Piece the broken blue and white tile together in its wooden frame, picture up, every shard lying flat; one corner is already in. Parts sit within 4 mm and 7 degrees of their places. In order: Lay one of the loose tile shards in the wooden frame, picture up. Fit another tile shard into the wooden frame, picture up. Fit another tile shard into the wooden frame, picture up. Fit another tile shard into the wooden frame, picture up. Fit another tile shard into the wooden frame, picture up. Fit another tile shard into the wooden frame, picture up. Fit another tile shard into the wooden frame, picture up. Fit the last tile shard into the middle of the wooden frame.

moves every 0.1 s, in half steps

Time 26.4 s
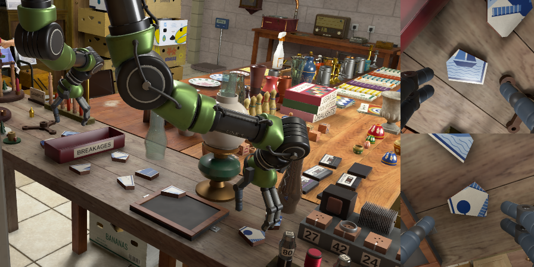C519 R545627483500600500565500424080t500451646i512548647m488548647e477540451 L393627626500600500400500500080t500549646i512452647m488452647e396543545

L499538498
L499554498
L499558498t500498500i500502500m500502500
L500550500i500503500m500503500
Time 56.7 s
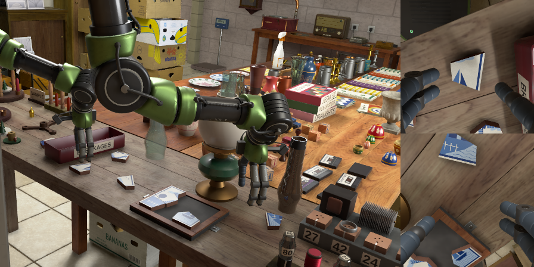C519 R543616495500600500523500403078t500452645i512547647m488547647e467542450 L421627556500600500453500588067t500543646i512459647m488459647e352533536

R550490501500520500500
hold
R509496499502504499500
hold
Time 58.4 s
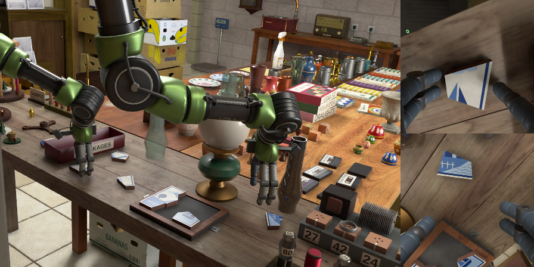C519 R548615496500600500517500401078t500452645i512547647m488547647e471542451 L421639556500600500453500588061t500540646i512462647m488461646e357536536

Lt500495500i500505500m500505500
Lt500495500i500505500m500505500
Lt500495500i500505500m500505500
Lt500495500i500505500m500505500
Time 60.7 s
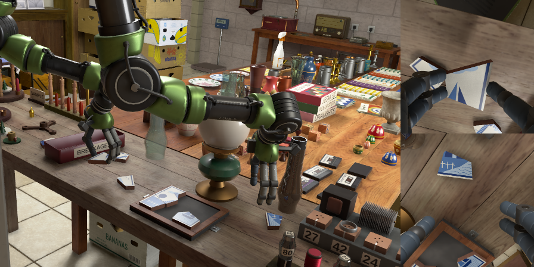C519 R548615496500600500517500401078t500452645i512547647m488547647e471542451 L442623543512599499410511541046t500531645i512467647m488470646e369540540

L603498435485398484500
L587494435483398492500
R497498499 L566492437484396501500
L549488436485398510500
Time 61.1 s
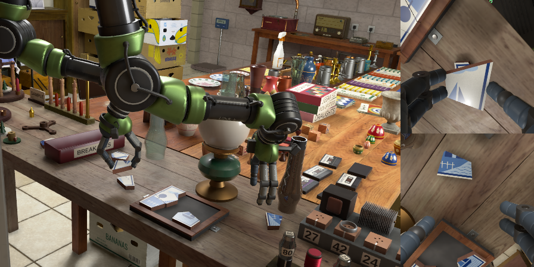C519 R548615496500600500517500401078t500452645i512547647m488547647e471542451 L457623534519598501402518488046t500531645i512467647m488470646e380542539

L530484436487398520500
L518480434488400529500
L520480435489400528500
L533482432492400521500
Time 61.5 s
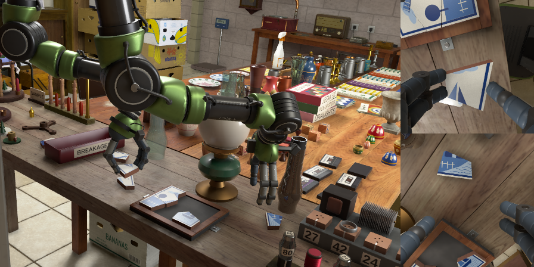C519 R548615496500600500517500401078t500452645i512547647m488547647e471542451 L462620524506600501422506438046t500531645i512467647m488470646e388543539

L547486432494398513500
L560488431496396505500
L568490431497394502500
L572490431497394499500
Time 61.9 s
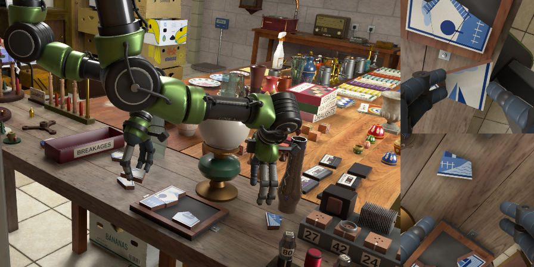C519 R548615496500600500517500401078t500452645i512547647m488547647e471542451 L470618513500600501466501406046t500531645i512467647m488470646e392543539

L574490430499394498500
L575492431499394498500
L580494432498394497500
L585498436498394497500
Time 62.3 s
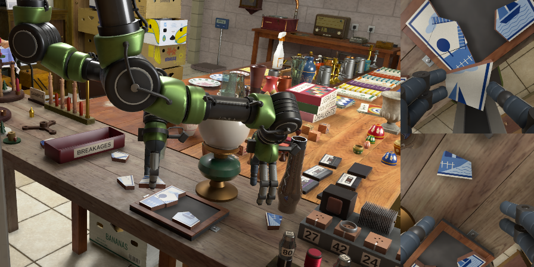C519 R548615496500600500517500401078t500452645i512547647m488547647e471542451 L482617503499600501521501402046t500531645i512467647m488470646e396543538

L596510446500394496500
L611524458500398496500
L619544482500414496500
L619558505500434496500
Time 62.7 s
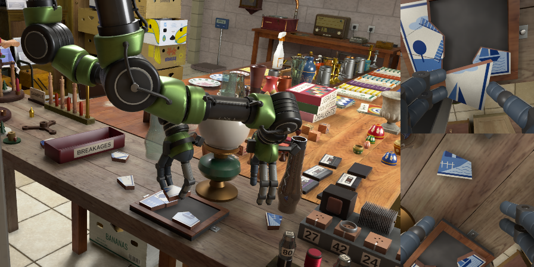C519 R548615496500600500517500401078t500452645i512547647m488547647e471542451 L498621496499600500569501428046t500531645i512467647m488470646e407542534

L602560523501458497500
L579552531501476497500
L547534525501488497500
hold
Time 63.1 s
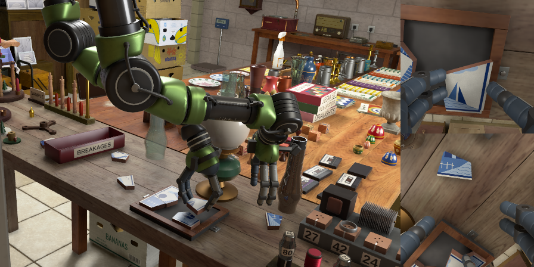C519 R549616495500600500517500401078t500452645i512547647m488547647e471542451 L512629499499600500581500442046t500531645i512467647m488470646e421539531

L505504508
hold
hold
hold
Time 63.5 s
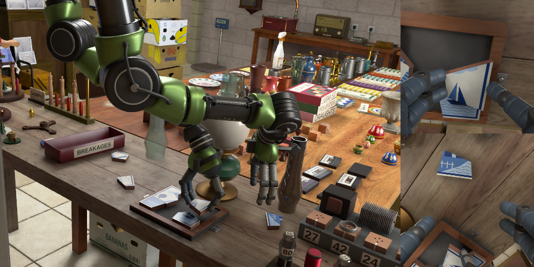C519 R548615495500600500517500401078t500452645i512547647m488547647e471542451 L513630500500600500582500443046t500531645i512467647m488470646e422539531

L500506500503500501500
L500512500
L499520498
L497522499501500502500
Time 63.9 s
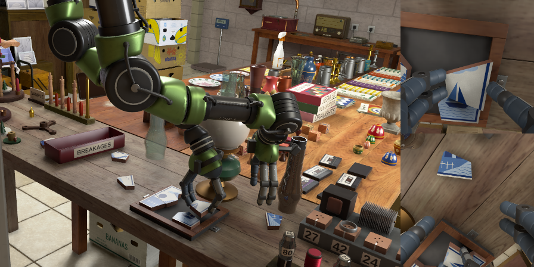C519 R548615495500600500517500401078t500452645i512547647m488547647e471542451 L513631500500600501582501443046t500531645i512467647m488470646e424538530

L496522500
L498520501
L499514498
L501506494
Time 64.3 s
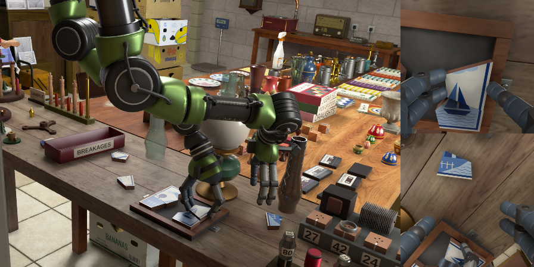C519 R548615495500600500517500401078t500452645i512547647m488547647e471542451 L513635500499600501582501443046t500531645i512467647m488470646e426537530

hold
Lt500492499i500508499m500507499
Lt500498500i500503500m500502500
Lt500501500i500499500m500499500
Lt500502500i500498500m500498500
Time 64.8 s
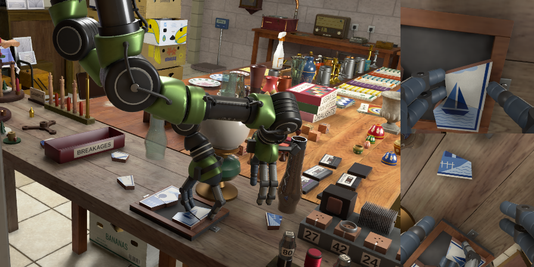C519 R548615496500600500517500401078t500452645i512547647m488547647e471542451 L513635499499600501582501443048t500532645i512465647m488468647e427537529

Lt500504500i500497500m500497500
Lt500505500i500496500m500496500
Lt500507500i500496500m500495500
Lt500506500i500499500
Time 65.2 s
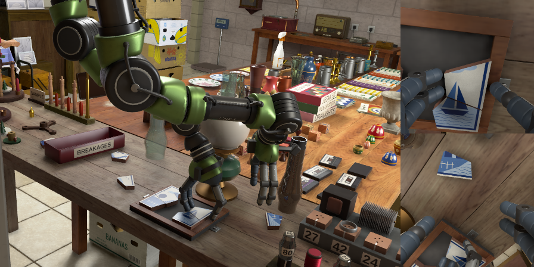C519 R548615495500600500517500401078t500452645i512547647m488547647e471542451 L514635499499600501582501443058t500538645i512462647m488464647e427537529

Lt500505501
Lt500502501
Lt500499500
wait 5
L496498500
hold
hold
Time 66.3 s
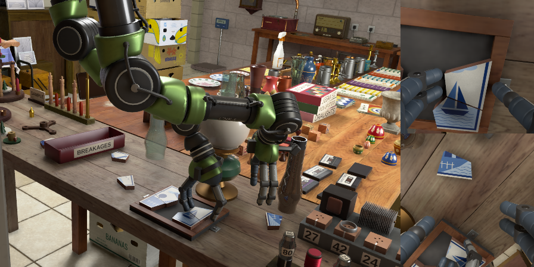C519 R548615495500600500517500401078t500452645i512547647m488547647e471542451 L513635499499600501582502443060t500539645i512462647m488462647e427537529

hold
L497478499
L493456500499504498500
L475436497499518498500
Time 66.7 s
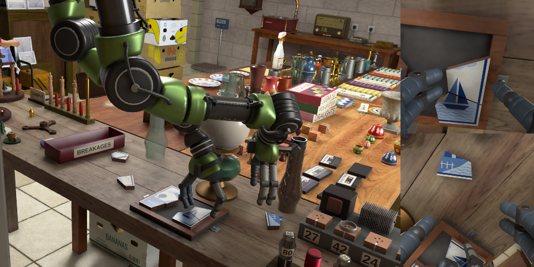C519 R548616495500600500517500401078t500452645i512547647m488547647e471542451 L513632499499600501581501442060t500539645i512462647m488462647e425538530

L449430494499538498500t500503500i500497500m500496500
L416438491499562498500
L391450489497582499500m500497500
L372466489498594501500
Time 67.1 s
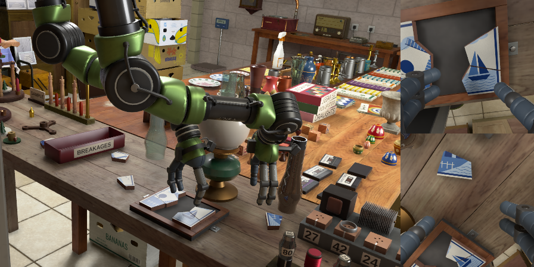C519 R548615495500600500517500401078t500452645i512547647m488547647e471542451 L501623497500600501559501419065t500542645i512460647m488459647e412541533

R496498500499498498500 L365476489498602501500
R483500499500488500500 L360482489498604501500
R466500498500472500500 L358486488498606501500
R440500498500450500500 L359488490498606501500
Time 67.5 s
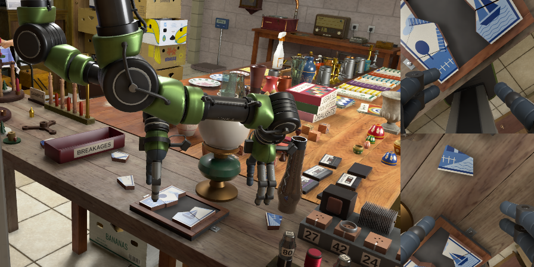C519 R546616495500600500525500403078t500452645i512547647m488547647e470542451 L480620496501600501508501400066t500542645i512459647m488459647e399543537

R421500498500430500500 L362488495499608503500
R401502497500412500500 L372486510499608503500
R391504496500402500500 L385484528499606503500
R385504497500398500500 L402484555499606503500
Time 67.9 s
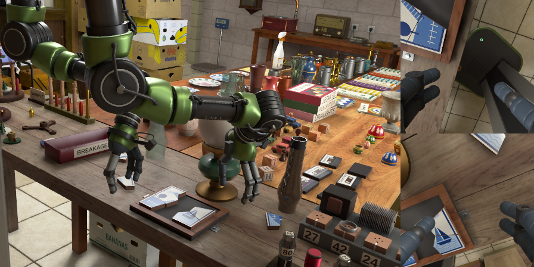C519 R531616495501600500565499424078t500452645i512547647m488547647e465543450 L461617497501600500453501412066t500542645i512459647m488459647e390543540

R385504497500396500500 L426482578500604500500
R393506506501398494500 L478486599503598486500
R404510516502398489500 L525490614503588472500
R411512531505398482500 L561492627509584461500
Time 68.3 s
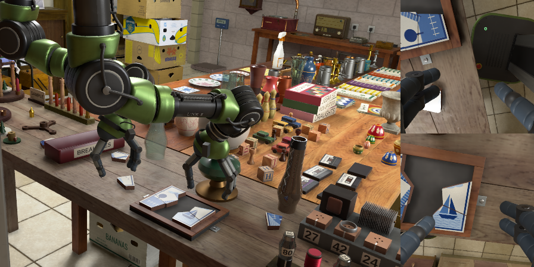C519 R515617496505600502595496470078t500452645i512547647m488547647e457543447 L458615512510599499416508446066t500542645i512459647m488459647e384543541

R415514542506398480500 L574492635514584455500
R416516554507398481500 L565490644523588462500
R412516563505398482500 L548488647528592470500
R411516573503396486500 L523484649533594484500
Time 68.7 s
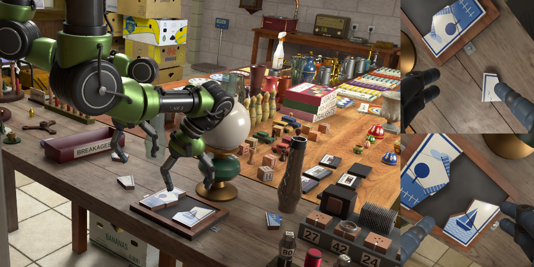C519 R502620505512599510596486523078t500452645i512547647m488547647e453543444 L468614534530595498405530491066t500542645i512459647m488459647e383543539

R409518581502396489500 L498480650535594499500
R412518589501396490500 L471476649535592514500
R411518595500396493500 L448472646532588527500
R412518593498396494500 L422470639525580539500
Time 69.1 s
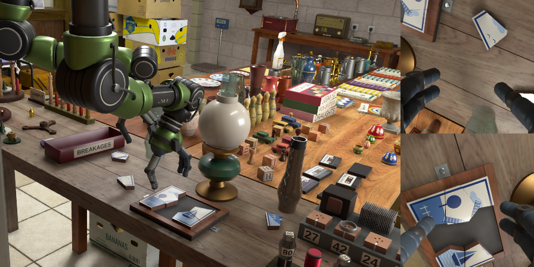C519 R489623519510598516568481571078t500452645i512547647m488547647e455543447 L464610557524597500411522541066t500542645i512459647m488459647e382542537

R410518590496396493500 L408466634516574544500
R412516585492396495500 L411466637510574541500
R412514577490398495500 L427466643507580533500
R414512569486398497500 L451470654505588523500
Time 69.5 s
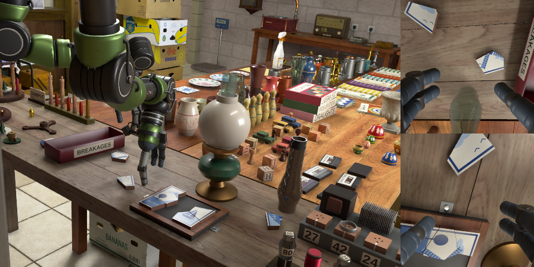C519 R475626532504599516519483597078t500452645i512547647m488547647e457542458 L452605578505600499433504574066t500542645i512459647m488459647e381542534

R414512559483400496500 L470472661506594513500
R422508549482406497500 L483474656506592506500
R428506539479414497500 L487478641507582503500
R443502526482430497500 L491482612506566501500
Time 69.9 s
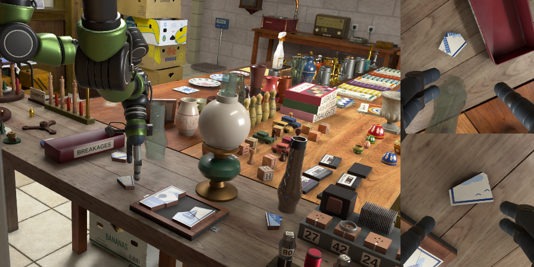C519 R463627540500600507470493595078t500452645i512547647m488547647e456540470 L448602600500600498473502596066t500542645i512459647m488459647e384542531

R457500518485446498500 L494486584506548501500
R475500509 L497490552504530500500
L498494527504516500500
R494500499500494500500 L499496510
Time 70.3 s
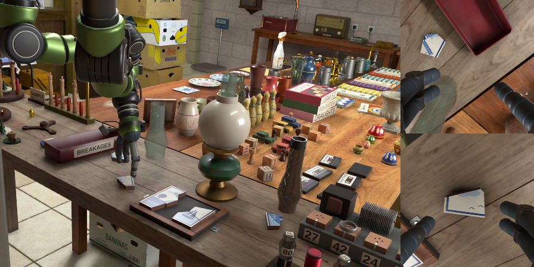C519 R459628541500600501453499588078t500452645i512547647m488547647e453538476 L448600609500600500490500600066t500542645i512459647m488459647e387543532

hold
hold
R499498498500500500500
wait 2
L501500494
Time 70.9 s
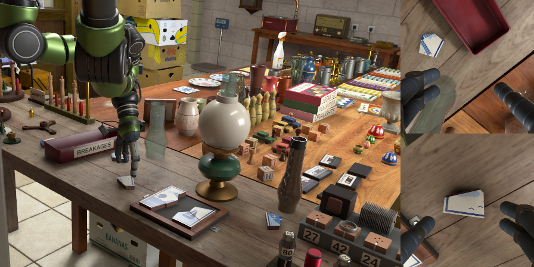C519 R459627541500600502452498588078t500452645i512547647m488547647e453538476 L448600610500600500491500600066t500542645i512459647m488459647e387543532

hold
R501500497
L501498494
hold
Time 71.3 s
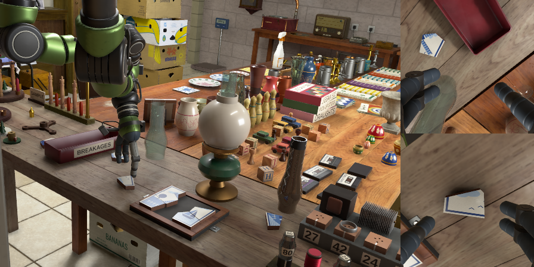C519 R459628541500600502452499588078t500452645i512547647m488547647e453538476 L448600609500600500491500600066t500542645i512459647m488459647e387543532

hold
hold
R500518496499500498500
R500536493497500499500
R500550493
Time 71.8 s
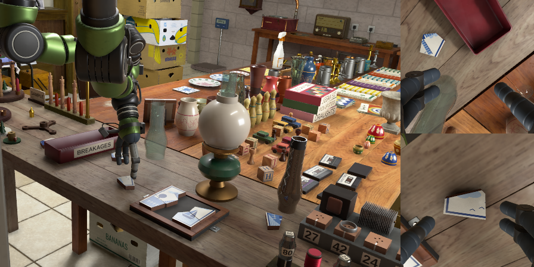C519 R459630541500600501452499588078t500452645i512547647m488547647e453538478 L448600609500600500491500600066t500542645i512459647m488459647e387543532

R500550493
R501544494t500504500i500497500m500498500
R500534496t500502500i500498500
R500522496t500504500i500497500m500497500
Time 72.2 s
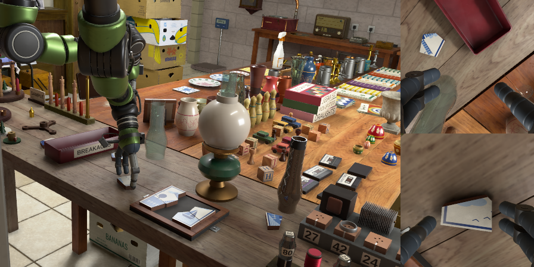C519 R459637540500600500452500588075t500454645i512546647m488546647e453536482 L448600609500600500491500600066t500542645i512459647m488459647e387543532

R501510497500502500500t500499500i500499500m500499500
Rt500499500
Rt500504500i500496500m500496500
R499500498500500500500i500495500
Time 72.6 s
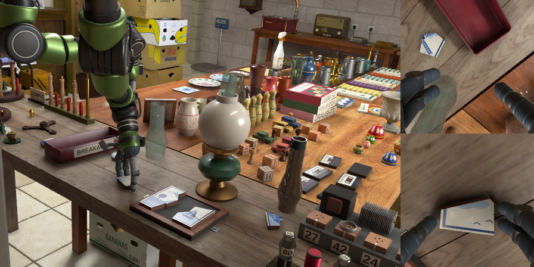C519 R459638540500600500453500588073t500454645i512544647m488544647e453535484 L448600609500600500491500600066t500542645i512459647m488459647e387543532

Rt500505500i500495500m500495500
Rt500505500i500495500m500495500
Rt500505500i500495500m500495500
Rt500501500i500499500m500495500
Rt500504500i500497500m500497500
Rt500508499i500494499m500495499
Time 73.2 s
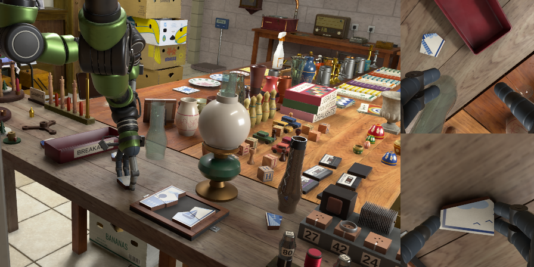C519 R459639541500600500453500588062t500460646i512539647m488539647e453535484 L448600609500600500491500600066t500542645i512459647m488459647e387543532

Rt500513498i500491499m500492499
Rt500512498
Ri500490499m500490499
Rt500512499
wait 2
R501480497
R502458496500498500500
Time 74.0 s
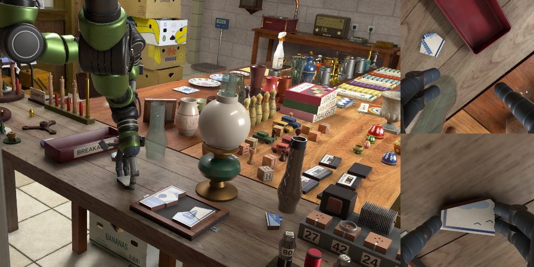C519 R459638541500600500453500588061t500461645i512539647m488539647e453535484 L448600609500600500491500600066t500542645i512459647m488459647e387543532

R511434488503490501500
R525418477504478500500
R548420446503462501500
R571428417499448498500
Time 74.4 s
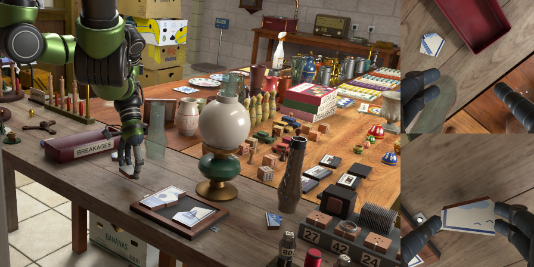C519 R462627538500600502445499583061t500461645i512539647m488539647e454540472 L448600609500600500491500600066t500542645i512459647m488459647e387543532

R591448393497434499500
R603464382496428498500
R616480384498426497500
R626492392498432497500
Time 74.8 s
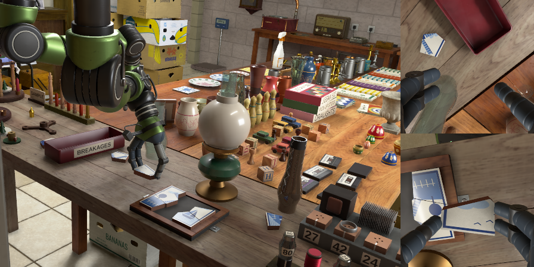C519 R477621522499600500419499559061t500461645i512539647m488539647e455543449 L448600609500600500491500600066t500542645i512459647m488459647e387543532

R637508410499444498500
R644522432499458498500
R646536457501476497500
R640546478500490496500
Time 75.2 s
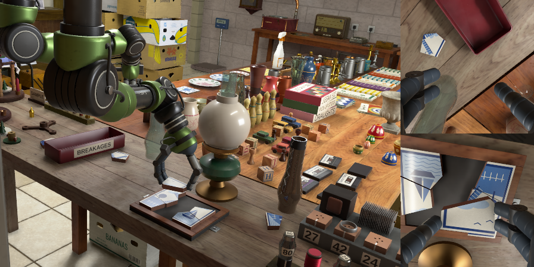C519 R499623511499600500407499537061t500461645i512539647m488539647e452543440 L448600609500600500491500600066t500542645i512459647m488459647e387543532

R618544492501500497500
R592536499501504497500
R558522499
R531512500501504497500
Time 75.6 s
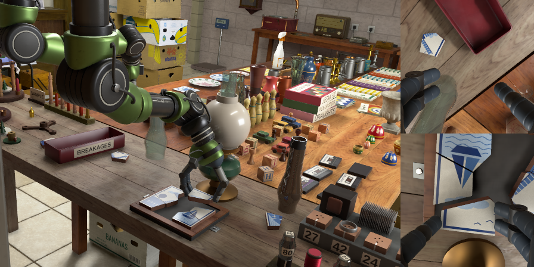C519 R515629510499600500407499537061t500461645i512539647m488539647e456543448 L449600609500600500491500600066t500542645i512459647m488459647e387543532

hold
hold
hold
hold
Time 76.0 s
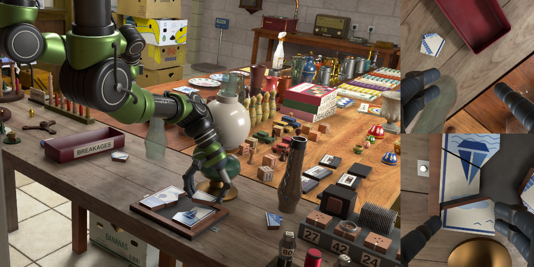C519 R516630510500600500408500538061t500461645i512539647m488539647e456543449 L448600609500600500491500600066t500542645i512459647m488459647e387543531

R500504500
R500512500
R499518498
R499524498
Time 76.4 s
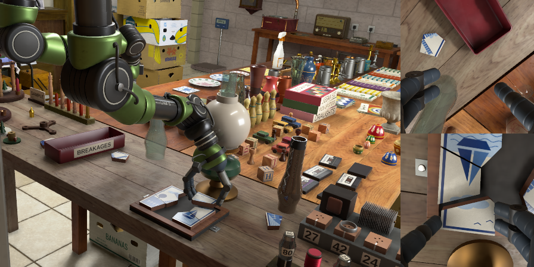C519 R516632510500600500408500538061t500461645i512539647m488539647e457543449 L448600609500600500491500600066t500542645i512459647m488459647e387543532

R499524498500500500500
R500522500
R510514496
R516506492
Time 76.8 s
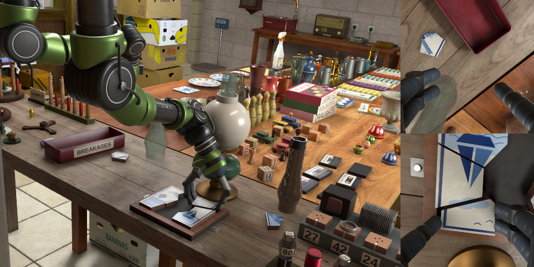C519 R517635510500600500408500538061t500461645i512539647m488539647e458543451 L448600609500600500491500600066t500542645i512459647m488459647e387543532

R515502490
Rt500509499i500493499m500492499
Rt500503500i500497500m500497500
Rt500499500i500501500m500501500
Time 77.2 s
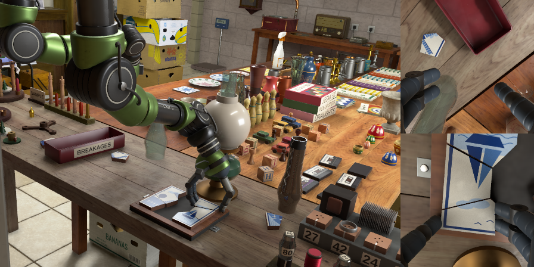C519 R518635509500600500408500538062t500461646i512540647m488540647e458543451 L448600609500600500491500600066t500542645i512459647m488459647e387543532

Rt500498500i500502500m500502500
Rt500496500i500503500m500503500
Rt500496500i500503500m500503500
Rt500496500
